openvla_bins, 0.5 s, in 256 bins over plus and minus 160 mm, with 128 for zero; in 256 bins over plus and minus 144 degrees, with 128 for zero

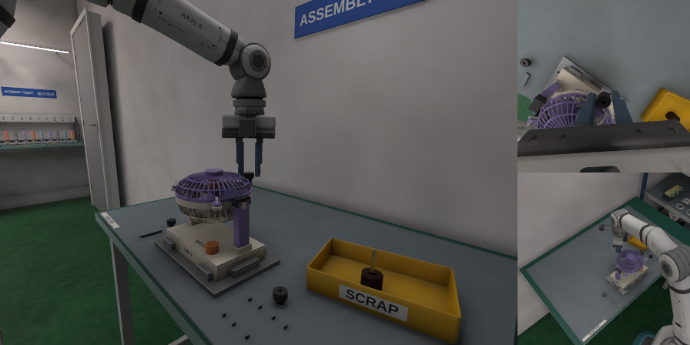R -21 -4 569, -1 98 18, 100 2 -8, 26. Base. Camera 275, 1 -98 -19

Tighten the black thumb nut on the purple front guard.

131 128 126 128 179 138 23 128 128 128
